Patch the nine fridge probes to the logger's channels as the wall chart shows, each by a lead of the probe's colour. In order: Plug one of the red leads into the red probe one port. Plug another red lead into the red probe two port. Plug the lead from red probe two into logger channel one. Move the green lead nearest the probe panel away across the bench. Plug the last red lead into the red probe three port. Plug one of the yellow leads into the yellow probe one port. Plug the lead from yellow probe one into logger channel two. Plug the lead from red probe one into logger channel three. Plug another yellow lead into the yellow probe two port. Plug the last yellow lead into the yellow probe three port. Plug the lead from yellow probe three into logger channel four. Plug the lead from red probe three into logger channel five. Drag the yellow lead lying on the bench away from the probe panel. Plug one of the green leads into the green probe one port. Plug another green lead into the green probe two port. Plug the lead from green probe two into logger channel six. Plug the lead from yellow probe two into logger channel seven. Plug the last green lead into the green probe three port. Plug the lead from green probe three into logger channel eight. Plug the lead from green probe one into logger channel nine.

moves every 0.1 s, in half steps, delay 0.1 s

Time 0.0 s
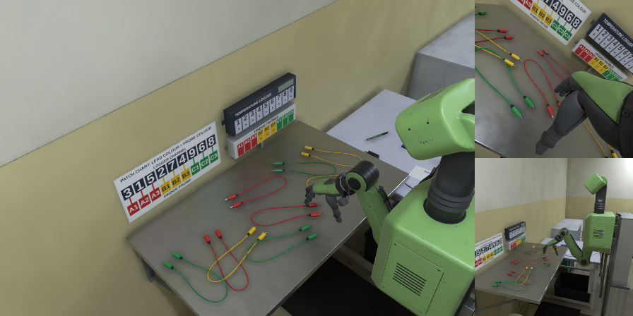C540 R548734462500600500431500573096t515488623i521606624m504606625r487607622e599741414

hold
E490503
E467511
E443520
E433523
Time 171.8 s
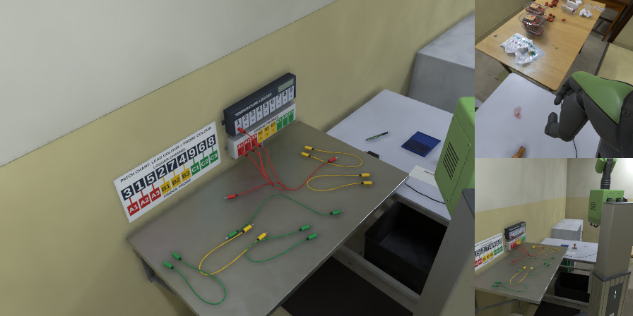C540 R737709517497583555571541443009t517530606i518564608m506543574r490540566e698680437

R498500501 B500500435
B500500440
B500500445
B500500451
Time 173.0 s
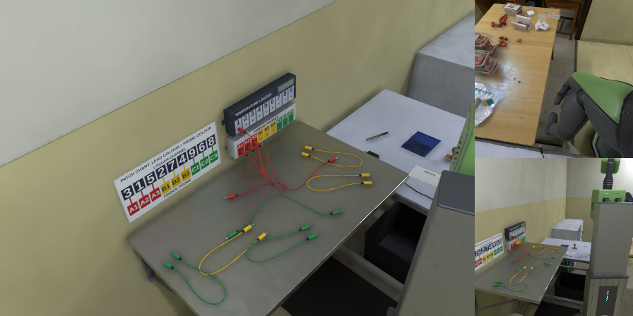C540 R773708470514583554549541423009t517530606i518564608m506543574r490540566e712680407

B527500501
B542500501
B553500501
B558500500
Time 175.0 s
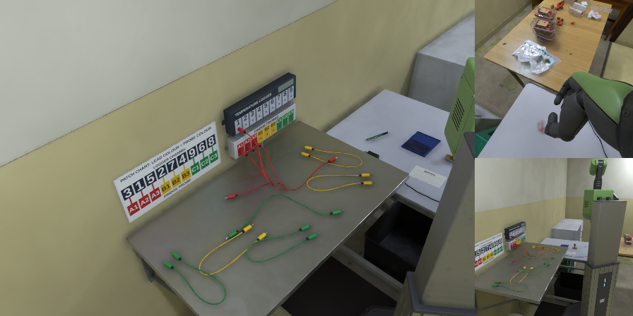C540 R749709557494583555573541446009t517530606i518564608m506543574r490540566e714680476

B500500583
R497498499 B500500584
B500500584
B500500582
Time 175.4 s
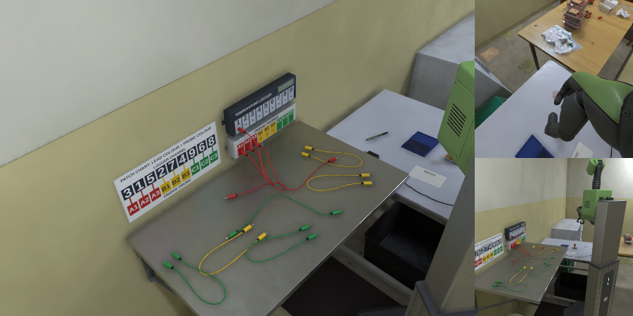C540 R711709582481583552584541466009t517530606i518564608m506543574r490540566e697680495

B500500578
B500500574
B500500569
B500500562
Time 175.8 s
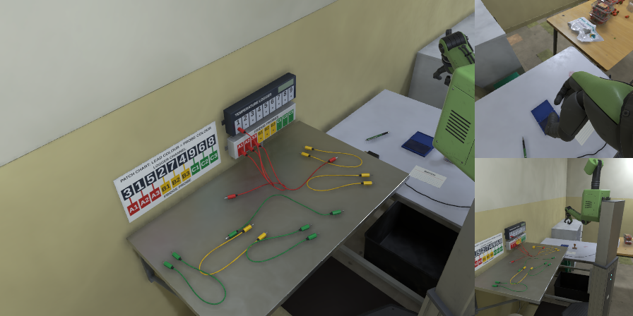C540 R673709596470583547590541485009t517530606i518564608m506543574r490540566e678680507

B500500554
R502500500 B500500546
B500500538
B500500528
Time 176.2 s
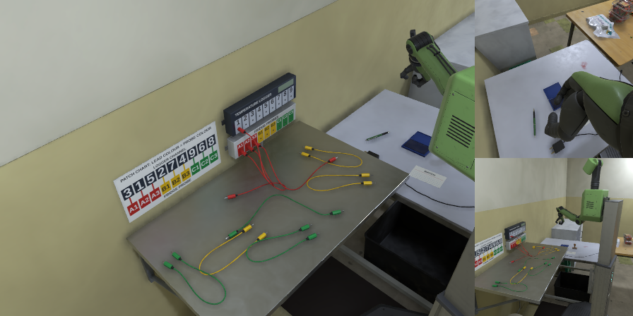C540 R648709600464583542591541498009t517530606i518564608m506543574r490540566e665680513

B500500518
R502498498500502500500
hold
R502500500
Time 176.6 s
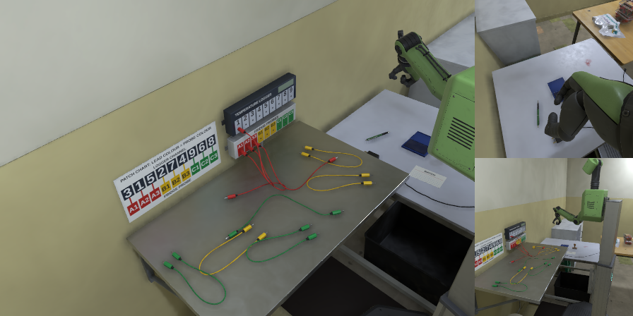C540 R642709600463583541591541500009t517530606i518564608m506543574r490540566e662680514

hold
hold
hold
R489504494496490497500
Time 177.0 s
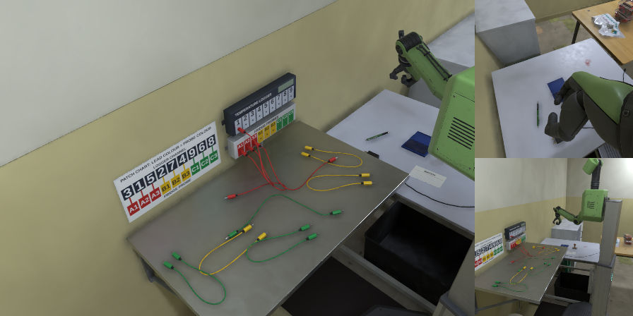C540 R642709600463583541591541500009t517530606i518564608m506543574r490540566e662680514

R477508489491478495500
R463514480487466494500
R453518475483456491500
R448518470481450491500
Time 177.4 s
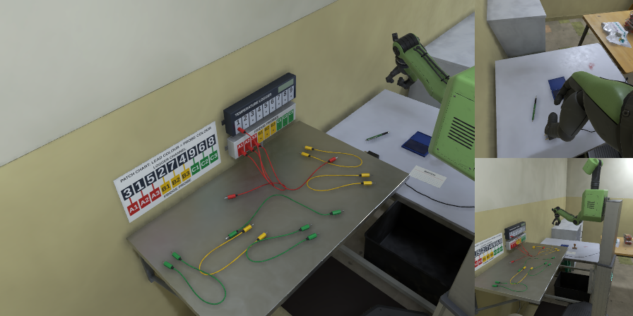C540 R635712596459588525591538517009t517530606i518564608m506543574r490540566e659681514

R446516470481448491500
R446516466483446491500
R448516466483444493500
R451516464483446493500
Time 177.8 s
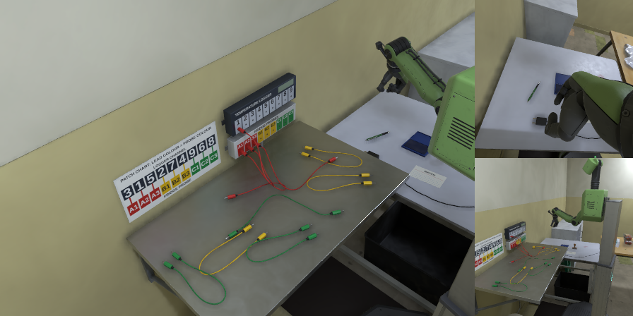C540 R625715588460592497581537546009t517530606i518564608m506543574r490540566e653683512

R451512464483446493500
R453512465485444494500
R455510465484444496500
R457510463484444496500
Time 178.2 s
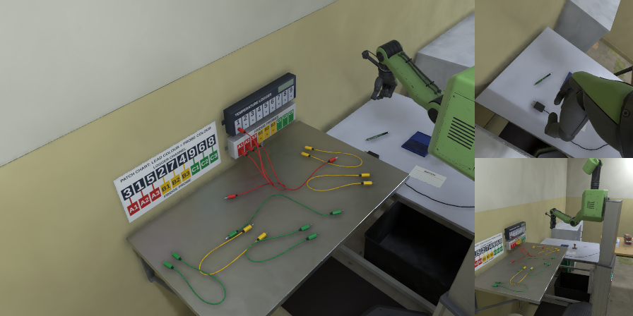C540 R616718580471591472559540570009t517530606i518564608m506543574r490540566e647683511

R457510463484444496500
R459510464484446496500
R461508464486446498500
R463508464486444498500
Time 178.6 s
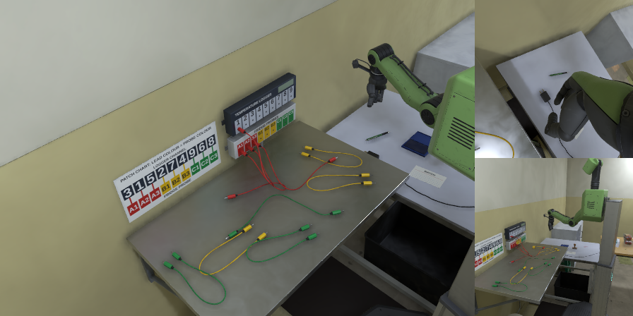C540 R608720571489588454529547583009t517530606i518564608m506543574r490540566e640683510

R467510467486444498500
R467510467484444498500
R469508467484444500500
R469508467484446500500
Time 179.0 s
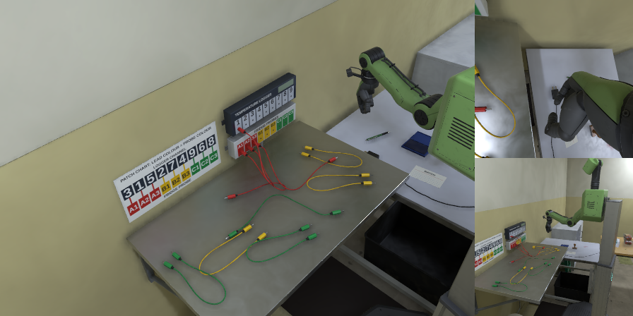C540 R602722564511582444495557582009t517530606i518564608m506543574r490540566e634682508

R471508467484446500500
R472510470484446502500
R474510470484444502500
R474508472483444504500
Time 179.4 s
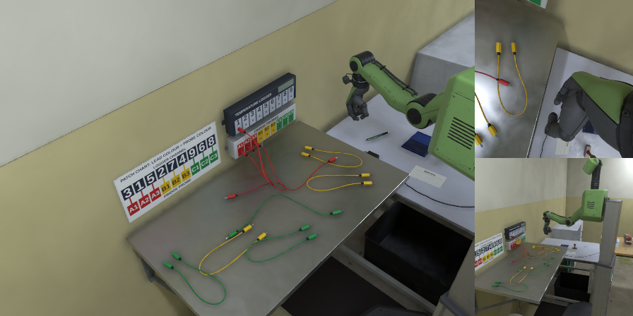C540 R598723557534576444464565567009t517530606i518564608m506543574r490540566e628680508

R474508470483446504500
R476510470483446504500
R476510470483446504500
R476508472481446505500
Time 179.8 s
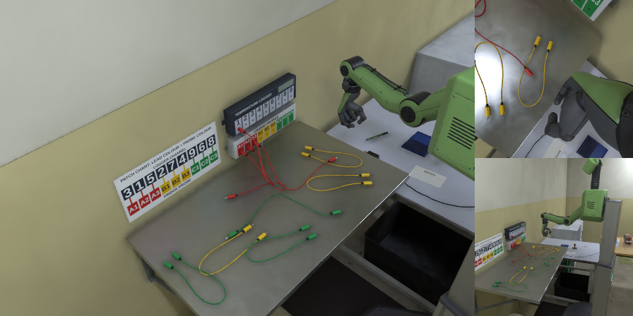C540 R593725552553570452441571539009t517530606i518564608m506543574r490540566e623677507

R478508472481446505500
R478508472481446507500
R480508471481448507500
R480506469479448507500
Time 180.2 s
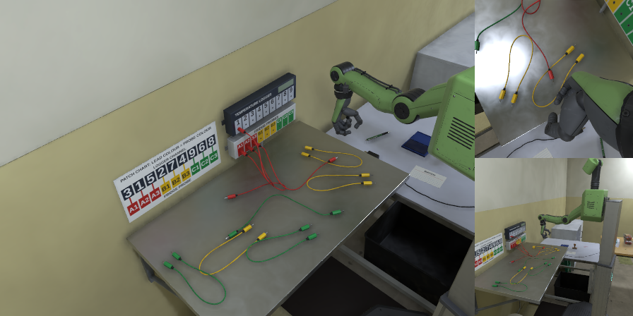C540 R590727547566567466429571502009t517530606i518564608m506543574r490540566e617674507

R482508469479448507500
R480508469478448509500
R482506471478448509500
R483506467476448511500
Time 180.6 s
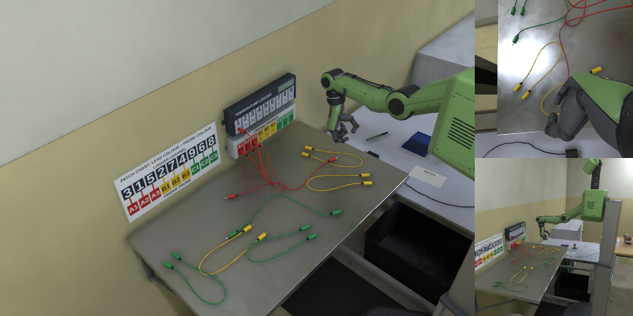C540 R586728541572567482432564464009t517530606i518564608m506543574r490540566e611669507

R485506467476450511500
R485506465476450513500
R487504468476450513500
R487506466474450512500
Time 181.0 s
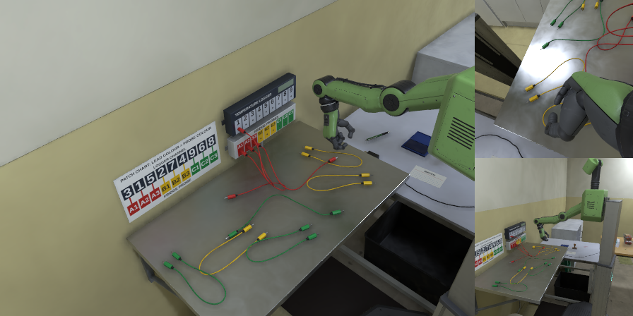C540 R583730535570571496446549431009t517530606i518564608m506543574r490540566e607665506

R487506466474452514500
R489506464474452514500
R489508462472452514500
R491506462471454516500
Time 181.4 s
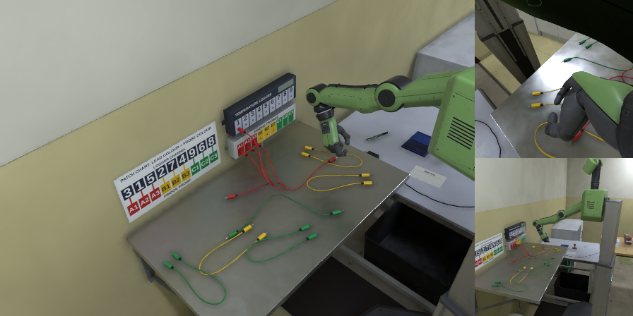C540 R580731528562578505472528408009t517530606i518564608m506543574r490540566e602659506

R492510460471456518500
R496518461471458518500
R501524466475462517500
R506534477486476514500
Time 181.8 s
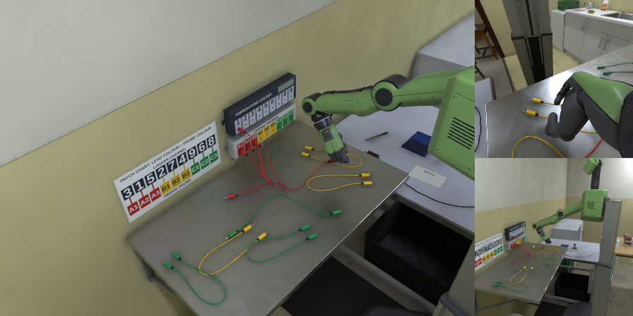C540 R579735520550587506499507400009t517530606i518564608m506543574r490540566e599658503

R510538489495490509500
R509528497499498506500
hold
hold
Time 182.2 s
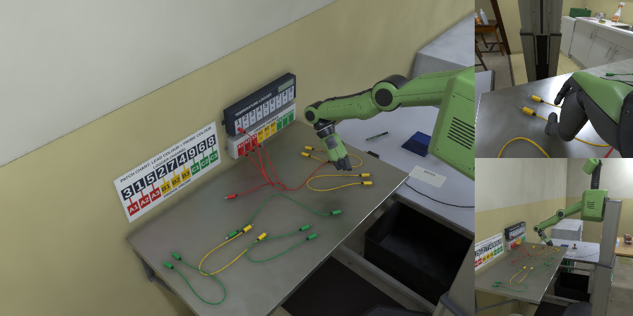C540 R580741518545589506504505400009t517530606i518564608m506543574r490540566e600659503

hold
hold
hold
R498500500
hold
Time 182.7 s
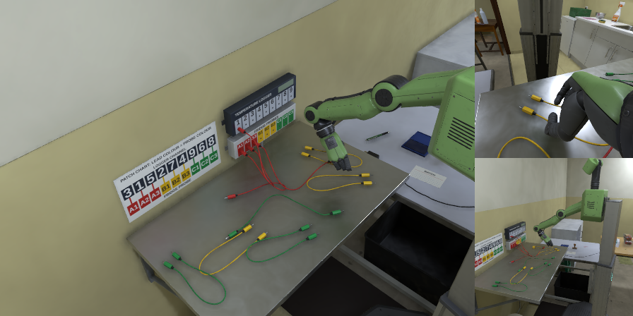C540 R580741518545589506503505400009t517530606i518564608m506543574r490540566e600660503

hold
hold
R502482500497500495500
R506468503495502491500
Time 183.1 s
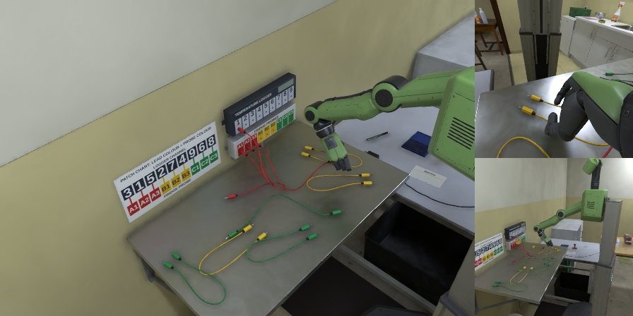C540 R580740518546589505503504400009t517530606i518564608m506543574r490540566e600660503

R510482503495504493500
R516510500496506499500
R516528498499506504500
R514530498501504504500
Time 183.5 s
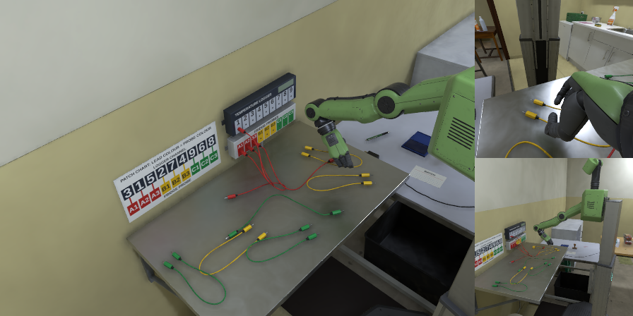C540 R582740518547588501500501400009t517530606i518564608m506543574r490540566e603667500

R508520499501502504500
hold
hold
hold
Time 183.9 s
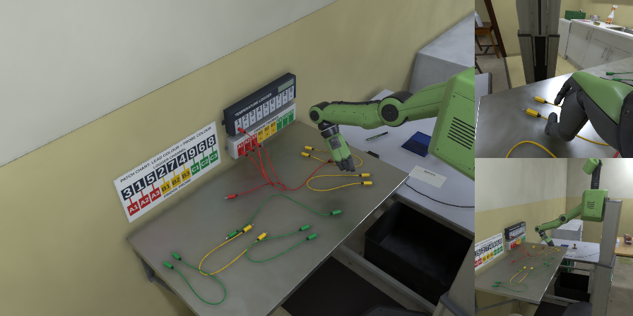C540 R583742518546589501499502400009t517530606i518564608m506543574r490540566e605670499

hold
hold
R492478501499498496500
R486462500497496491500
R490472500
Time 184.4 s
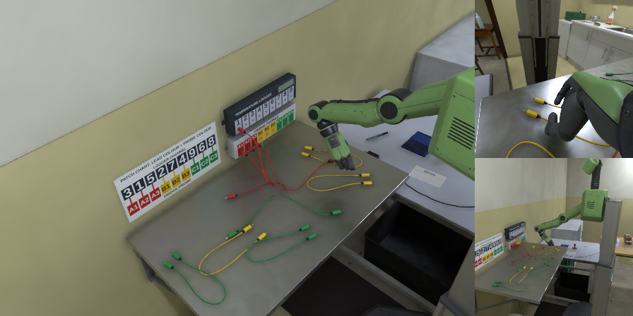C540 R582738518548588501500501400009t517530606i518564608m506543574r490540566e602666501

R498498500
R508522499501502504500
R512532500503504509500
R510526498
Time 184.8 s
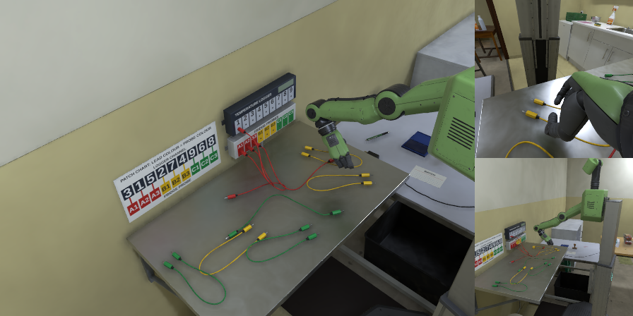C540 R583741518546589501499502400009t517530606i518564608m506543574r490540566e604669500

hold
hold
hold
R500502500
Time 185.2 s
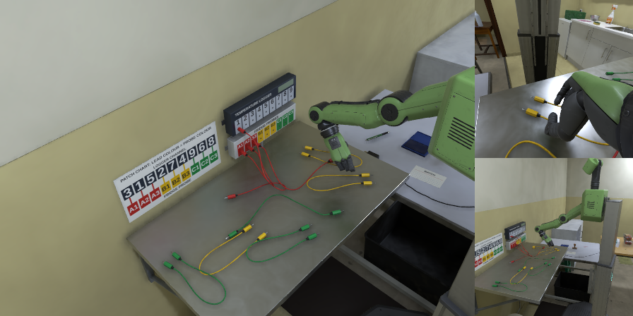C540 R583742518546589501499502400009t517530606i518564608m506543574r490540566e605670499

R500508500e498504502
R500518500e500516502
R500522500e500524500
R500514500e500518500
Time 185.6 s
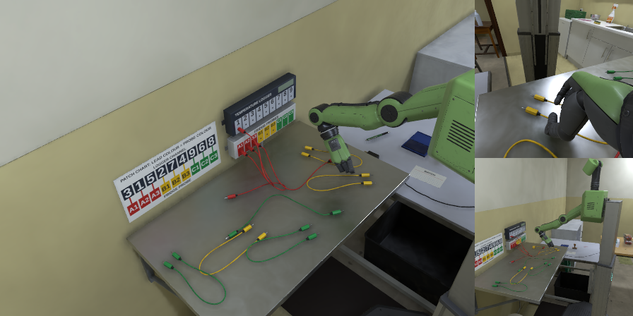C540 R583745518546589502499502400009t517530606i518564608m506543574r490540566e604673500

Re500508500
hold
hold
hold
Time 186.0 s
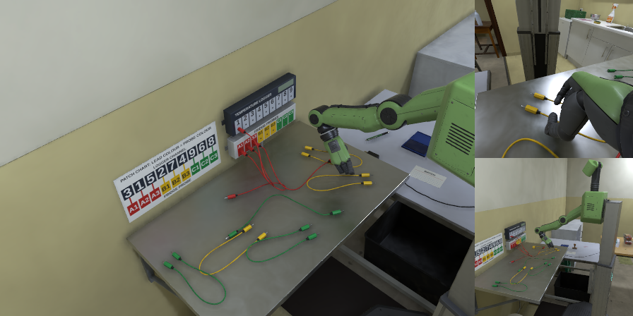C540 R583746518546589501499502400009t517530606i518564608m506543574r490540566e605673499

R518508501497500495500
R536514499493500493500
R551526499491500493500
R555534496493502495500
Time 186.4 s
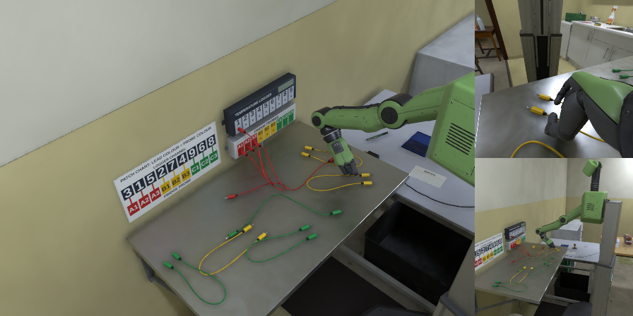C540 R589749518549587498499498400009t517530606i518564608m506543574r490540566e607674501

R539534498498502500500
R516530498503502505500
R502524500505502507500
R500518498505502507500
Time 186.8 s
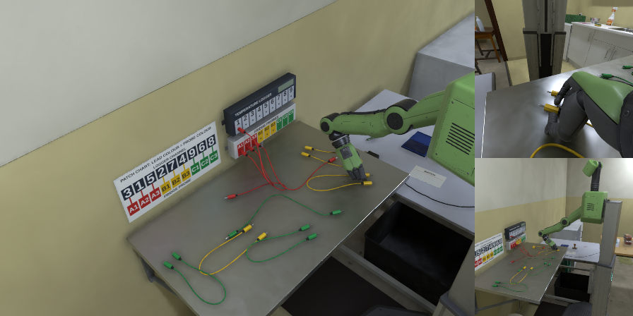C540 R595755518547588497497499400009t517530606i518564608m506543574r490540566e611680499

hold
R500504500
hold
Rt500505500i501495500
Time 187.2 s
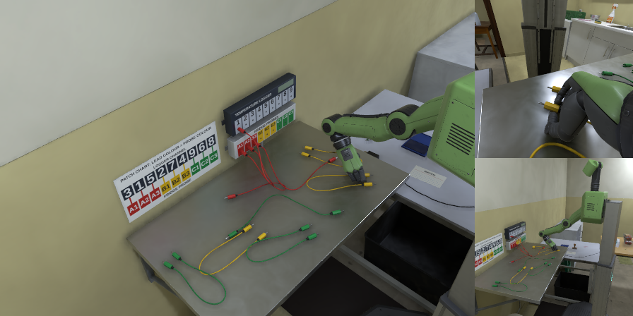C540 R595756517546589499497500400009t518530606i518564608m506543574r490540566e612682498

hold
hold
Rt500501500
Rt500501499i500497499m500500499r500500499
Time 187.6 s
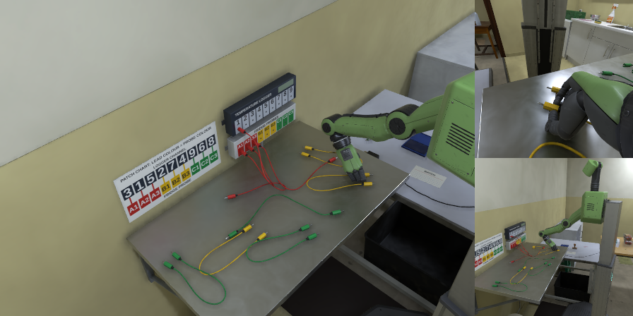C540 R595756518546589499497500400003t518534606i519560608m506544574r490540566e612682498

Rt500505497i501493496m500500497r500500497
Rt500508496i501490495
Ri501492496m500500497r500500497
Rt501509496i502491496m500500497r500500497
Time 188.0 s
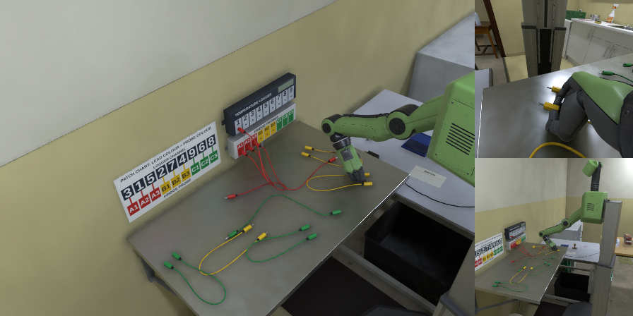C540 R595756518546589498497500400001t518534605i519558606m506544571r490540563e612682498

Rm500500497
Rt501509496m500500497r500500497
Rm500500497r500501497
hold
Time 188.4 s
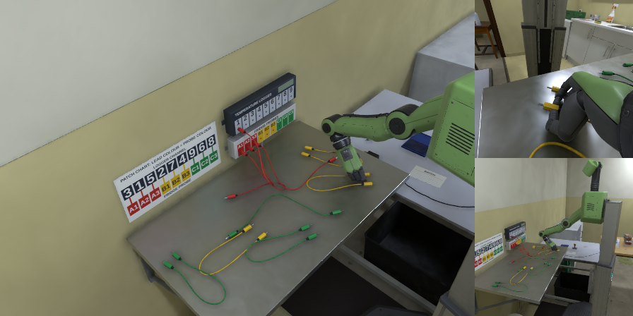C540 R595756518546589499497500400001t518535605i519558607m506544567r490540559e612682498

R500496500498500498500t501515492i502485492m500500497r500501498
R500486500495498495500t502521488i503480487r500501498
R498472502493498491500t502520488i503481487m500501498
R495462503492496487500t502517491i503484490m500501498r500501498
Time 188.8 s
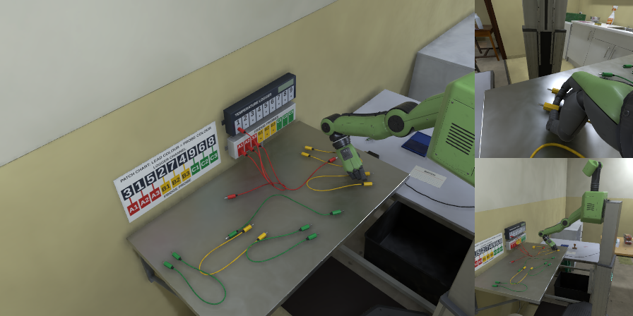C540 R595754518549587497498497400001t518535606i519558607m506544564r490542557e610679500

R491454509498502486500t502512494i502487494m500501498r500501498
R483448520511512483500i502488494m500501498r500501499
R477456529523524483500t502511494i502489494
R475468535533534485500
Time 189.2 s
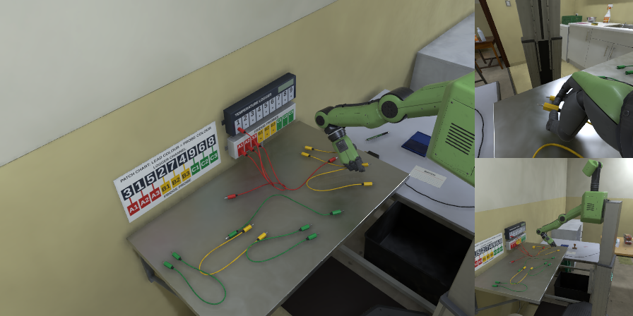C540 R592744522558581498490504401001t518535606i519557608m506545562r490543555e606669505

R475480533537540485500t501511495m500500501
R475482533538542488500
R475480533536544489500
R477482529536546491500
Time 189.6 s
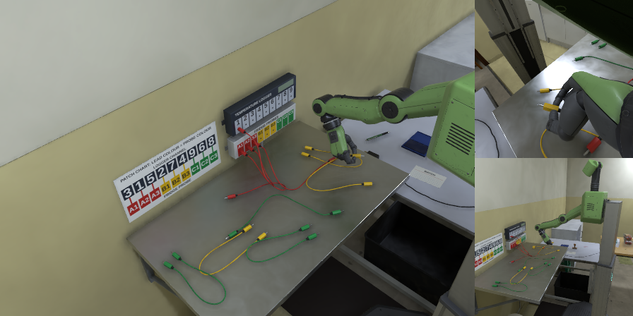C540 R587739528565576500463532413001t517535606i518557608m506545563r490543555e607672504

R480480527533546493500
R480478527531548495500
R482476526531548497500t502511494
R482474524529550498500
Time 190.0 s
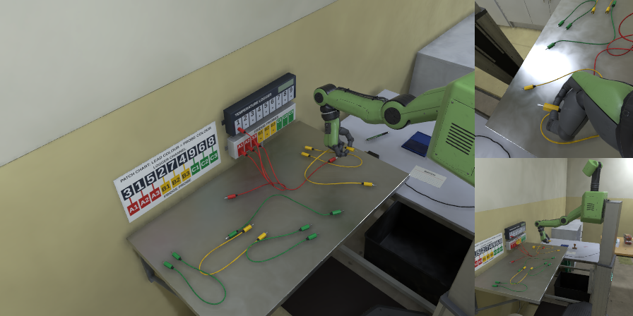C540 R583734534568574494439551440002t517535606i518557608m506545563r490543555e609676501

R483474520526550500500t502512493
R485472520526552500500t502515492i503486492
R487472518524552502500t503517491i504484490
R487468516522552503500t503519489i504482488
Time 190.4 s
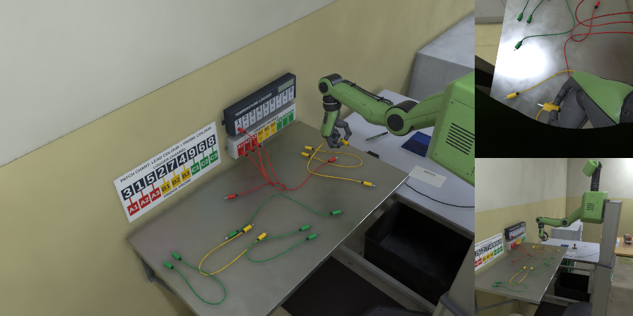C540 R579729538563576483423559477001t518535606i518557608m506545563r490543555e612681499

R488468514521552505500i504483489
R490466515519554507500t502516491i503485490
R492464511519554509500t502511494i503489493m500500499r500501500
R492460511517554511500t502511495i502490494
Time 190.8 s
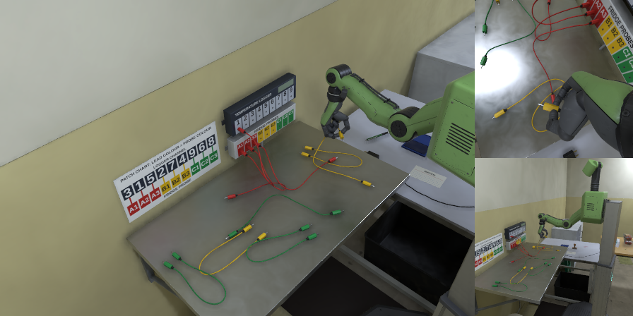C540 R576722540550582472419555517001t518535606i521557608m506545563r490543555e614685496

R495460509514554512500i499489494
R497458510514554514500
R499458508512554516500
R501456506511552518500
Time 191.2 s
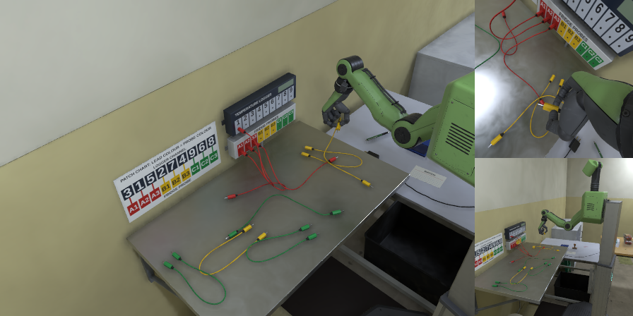C540 R575713542528589465428544554001t518535606i518557608m506545562r490544555e617688493

R501454504509552520500
R504450503509552522500
R506450499507552523500
R510448498506550525500
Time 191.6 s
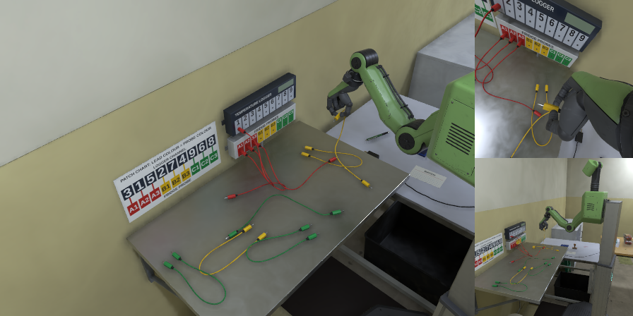C540 R574703542500594466448529580001t518535606i518557608m506545562r490544555e620692490

R513446496506550527500
R513444494504550529500
R515444492503548531500t502514493i502488493m500500501r500499500
R518442489503546533500t502511494i502490494
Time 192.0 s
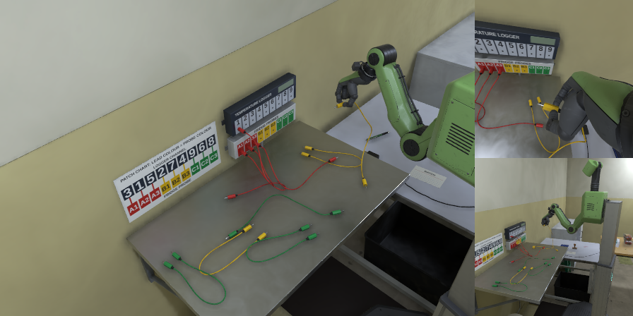C540 R576691541469592475475518595001t518535606i519557608m506545562r490544555e623695486

R522442487501544535500t502512493i502489493
R525440483501544536500t502511494i501490494
R527440482500542538500
R527444480498538538500t502512494i502489494
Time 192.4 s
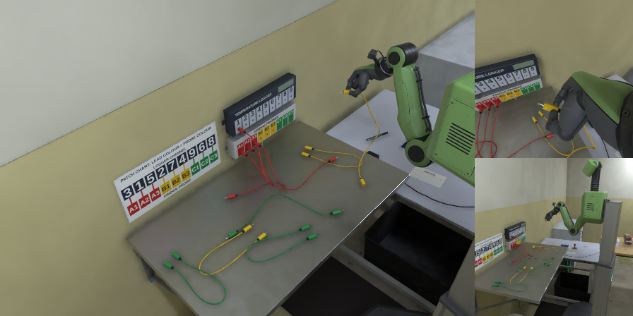C540 R580678539440579490502513599001t518535606i518557608m506545563r490543555e626699482

R525452480499530532500t502515492i503487492
R521464483498522524500t502514492
R512478490500512514500t501511494i502490494
R505492497499506506500
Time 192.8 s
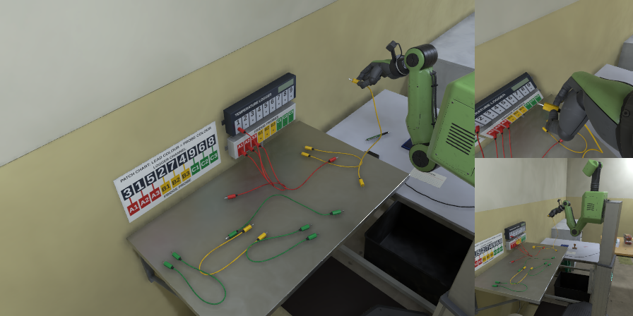C540 R584670536425567502516516597001t518535606i518557608m506545563r490543555e627700480

hold
hold
hold
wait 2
B500500504
